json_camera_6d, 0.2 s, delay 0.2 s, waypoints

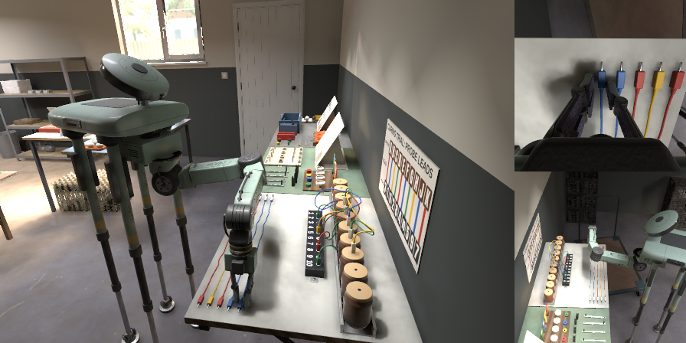R -44 363 867, 1 97 23, -98 -3 18, 20. Base. Camera 1501, -3 -93 -38
{"arm": {"position": [-0.044, 0.363, 0.867], "rotation": [-0.186, 0.223, -0.957, -0.983, -0.033, 0.183], "gripper": 0.020}, "base": [0.000, 0.000, 0.000]}

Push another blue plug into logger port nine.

{"arm": {"position": [-0.044, 0.362, 0.866], "rotation": [-0.175, 0.229, -0.958, -0.984, -0.032, 0.172], "gripper": 0.000}, "base": [0.000, 0.000, 0.000]}
